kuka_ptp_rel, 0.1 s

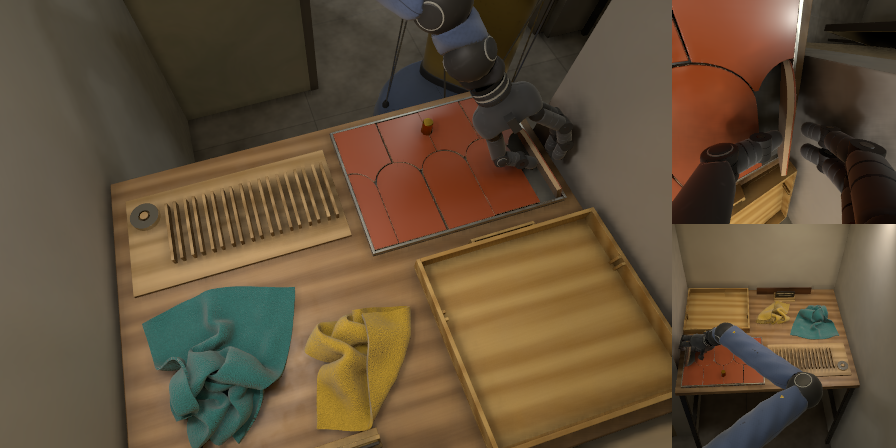R joints 96 12 -102 105 -37 10 56, 611 330 44, -16 64 -75, -60 54 59, 23, tips 0 -13 176, 15 31 178, -15 33 177. Torso joints 527. Base. Camera 1184 265 711, -36 -25 -90, -52 85 -3

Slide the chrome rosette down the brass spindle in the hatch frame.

PTP_REL {A1 0.07, A2 0.97, A3 -0.11, A4 -0.41, A5 -0.12, A6 1.02, A7 -0.95}
